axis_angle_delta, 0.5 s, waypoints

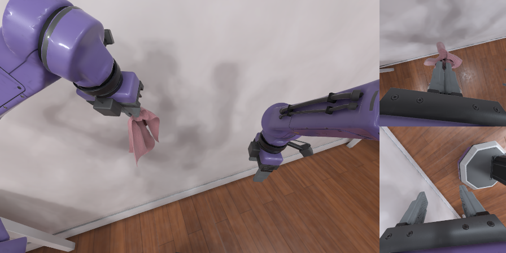R 417 -188 928, 0 1 -100, -100 1 0, 66. L 413 170 1149, 47 0 -88, 0 -100 0, 5. Base. Head 5 45. Camera 131 7 1389, 70 6 -71, 9 -100 0

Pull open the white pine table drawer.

right position: 0.0 0.1 0.0
left position: 0.0 0.1 0.0; gripper: 0.7
base: 0.0 0.0 12.3
head: 0.1 0.0
